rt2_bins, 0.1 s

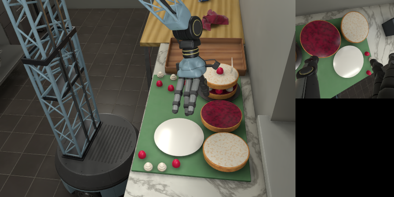R 689 -276 169, 20 -32 -93, -26 -93 27, 152, tips 0 -93 176, 30 125 157, 0 90 178, -30 125 157. Camera 791 -1129 955, -25 70 -67, 96 26 -8

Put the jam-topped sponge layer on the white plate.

0 138 136 123 134 117 120 0 128 128 128 128 128 128 128 128 128 128 128 128
